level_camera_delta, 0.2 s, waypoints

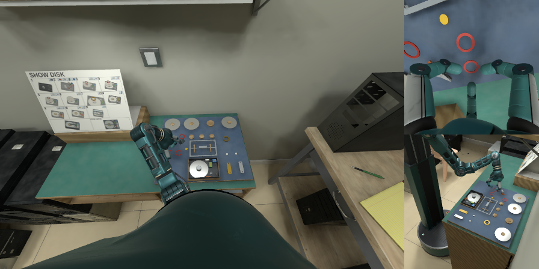R -181 675 382, 0 100 0, -67 0 -74, 38, tips 0 -27 137, 23 14 137, -24 14 136. Base. Head 7 54. Camera 1576, 0 81 59, 100 0 0

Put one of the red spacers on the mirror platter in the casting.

R500507500500500500501t500500500i500500500m500500499 B500500500
